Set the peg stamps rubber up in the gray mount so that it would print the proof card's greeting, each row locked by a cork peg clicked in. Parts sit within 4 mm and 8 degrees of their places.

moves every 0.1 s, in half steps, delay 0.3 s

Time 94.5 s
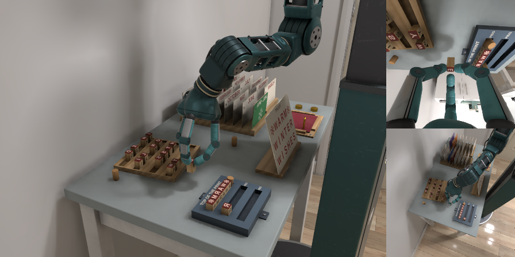C525 R500595416480591463557481420016t500482652i514508651m488507651e567537471

R537508451498500497500
R518506473
R506504491499500498500
hold
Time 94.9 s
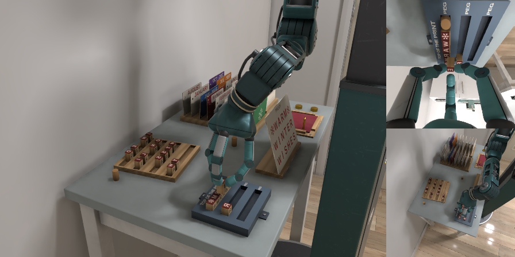C525 R515596398478591464555481419016t500482652i514508651m488507651e564537465

R500500500
hold
R500506500
R500518500
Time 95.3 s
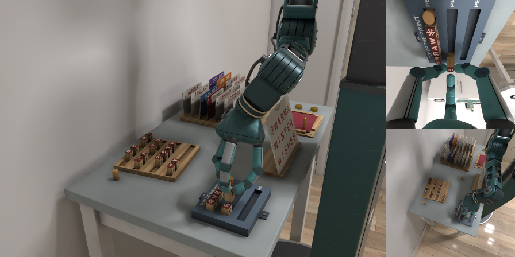C525 R517597395479590463555479419016t500482652i514508651m488507651e564537463

R500524500
R500520500
R500514500
R500512500
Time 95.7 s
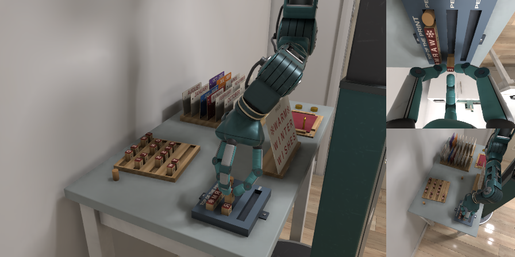C525 R517599395479590463555479419016t500482652i514508651m488507651e564537463

R500512500
R500512500
R501510497
R499508496
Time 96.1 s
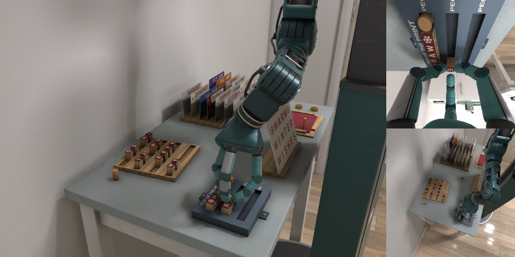C525 R517602395479590463555479419016t500482652i514508651m488507651e563537462

R498504497
hold
hold
Ri498498499m501500500
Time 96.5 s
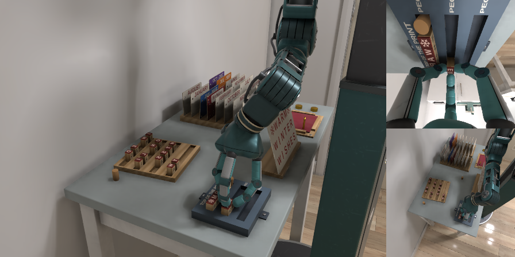C525 R517605394479590463555479419016t500482652i514508651m488507651e563537461

Rt500501500i499499500
Rt500499500i501500500m499500500
Rt500498500i501501500m498501500
Rt500498500i502501500
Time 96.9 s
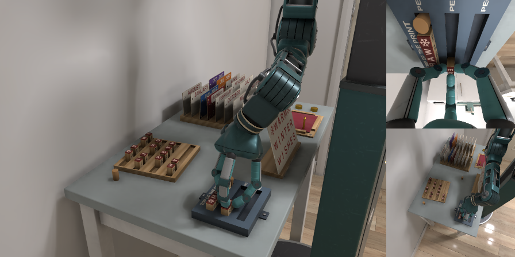C525 R517605394479590463555479419016t500482652i514508651m488507651e563537461

Rm498501500
R500500500t500497500i502501500m498501500
R502500499t500496500m498501500
R502498499
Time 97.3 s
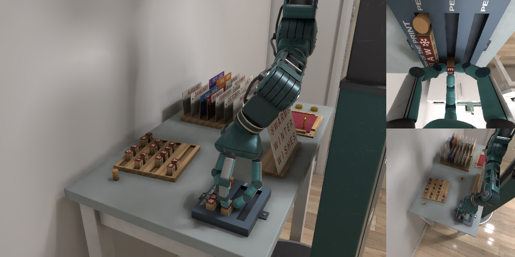C525 R517605394479590463555479419019t500482652i516509652m486508651e563537461

R502494499t500496501
R500488500
R500480500t500499501m499501501
R499474503t500502500i500500501m498501502
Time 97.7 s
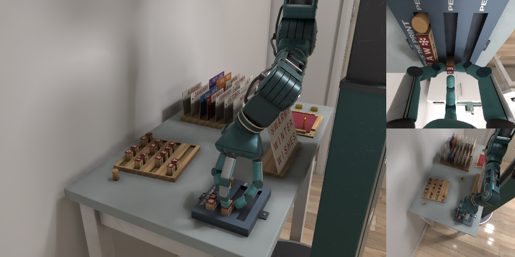C525 R517605394479590463555479419023t500479652i518510652m485509651e563537461

R491478516t500503499i497498499m501500500
R478488536500498500500t500502500i500500501m499501501
R462492566500496500500t500501500
R447492590500496500500
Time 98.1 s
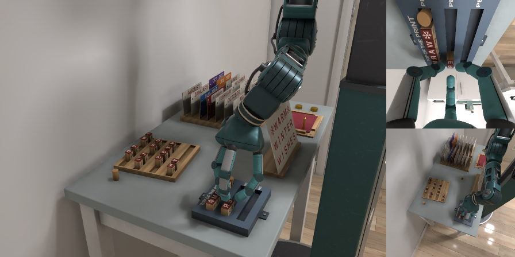C525 R517600394479590463555479419025t500478653i518510652m483510652e563537462

R442494601500496500500i501500500
R442498601502496499500
R442500601503494501500
R441502599
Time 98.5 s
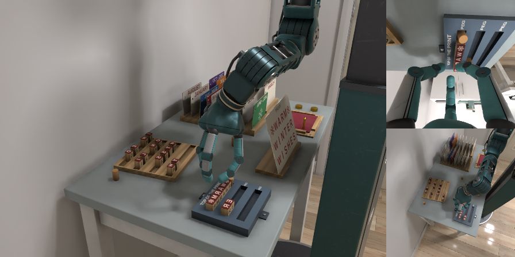C525 R510599407481591462557479420024t500479652i518510653m483510652e566537470

R439504600501496502500
R441508599503494501500
R443510595503496501500
R448510585503496501500
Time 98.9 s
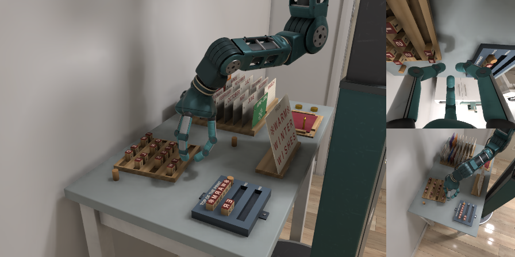C525 R497598429483591462560479422024t500479652i518510653m483510653e572537474

R463510560
R478508536
R492504517
hold
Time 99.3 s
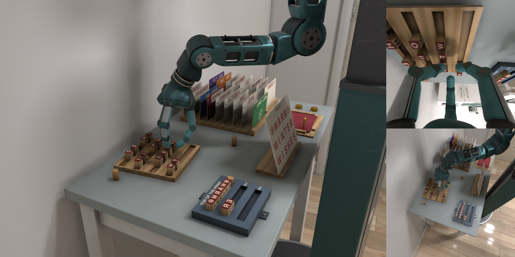C525 R484600451485591462563479425024t500479652i518510653m483510653e569537471

R500500500500500500500
hold
hold
R500510500
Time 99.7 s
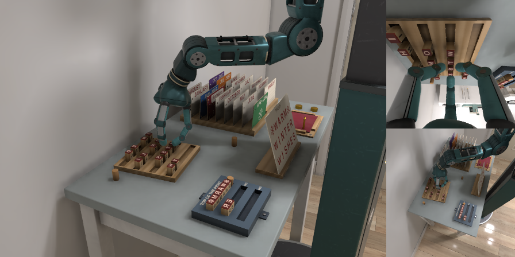C525 R482601455485591462563480425024t500479652i518510653m483510653e568537470

R500520500500498500500
R500520500
R500516500
R500510500
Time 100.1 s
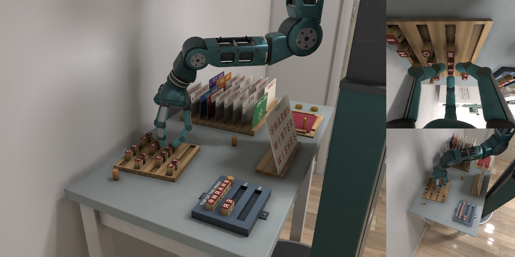C525 R482602455485591462563480425024t500479652i518510653m483510653e567537470

R500504500t500503500i497499500m503499500
R500502500t500502499i497498499m503498499
Rt500503499i495497498m505497498
Rt500501500i499500500m501499500
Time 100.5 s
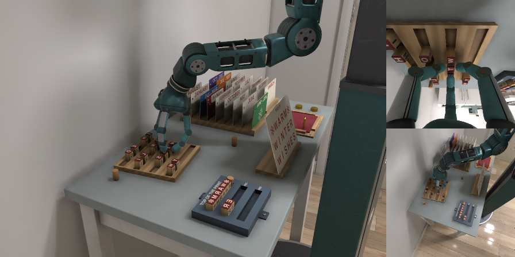C525 R482606454485591462564480426024t500479652i518510653m483510653e567537470

Rt500503500i497498499m504498499
Rt500503499m502499499
Ri496498498m503498499
Rt500503499
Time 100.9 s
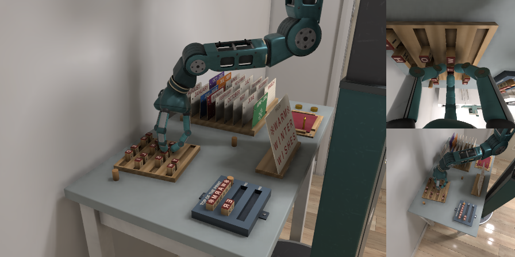C525 R482606454485591462564480426019t500482652i515509652m485508652e567537470

hold
hold
Ri496497499
R500498500
